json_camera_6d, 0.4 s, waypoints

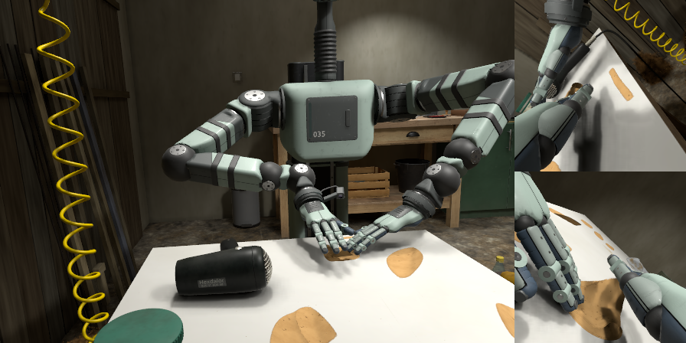R 152 167 724, 22 96 -17, 0 -17 -99, 23, tips 47 88 62, 22 118 85, 4 128 85, -15 122 82. L 262 179 756, -14 98 12, 95 10 29, 25, tips 46 -87 63, 23 -121 81, 4 -129 86, -15 -121 82. Camera 1064, -5 -98 -19
{"right": {"position": [0.152, 0.167, 0.724], "rotation": [0.976, -0.217, 0.036, -0.001, -0.169, -0.986], "gripper": 0.023, "thumb": [0.047, 0.088, 0.062], "index": [0.022, 0.118, 0.085], "middle": [0.004, 0.128, 0.085], "ring": [-0.015, 0.122, 0.082]}, "left": {"position": [0.262, 0.179, 0.756], "rotation": [-0.273, -0.152, 0.950, 0.952, 0.102, 0.290], "gripper": 0.025, "thumb": [0.046, -0.087, 0.063], "index": [0.023, -0.121, 0.081], "middle": [0.004, -0.129, 0.086], "ring": [-0.015, -0.121, 0.082]}}

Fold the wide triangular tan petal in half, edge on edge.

{"right": {"position": [0.151, 0.194, 0.723], "rotation": [0.975, -0.217, 0.036, 0.000, -0.165, -0.986], "gripper": 0.023, "thumb": [0.048, 0.087, 0.062], "index": [0.022, 0.120, 0.082], "middle": [0.004, 0.129, 0.085], "ring": [-0.015, 0.121, 0.082]}, "left": {"position": [0.265, 0.185, 0.759], "rotation": [-0.273, -0.159, 0.949, 0.956, 0.063, 0.286], "gripper": 0.010, "thumb": [0.047, -0.087, 0.063], "index": [0.022, -0.120, 0.081], "middle": [0.003, -0.114, 0.100], "ring": [-0.015, -0.121, 0.082]}}
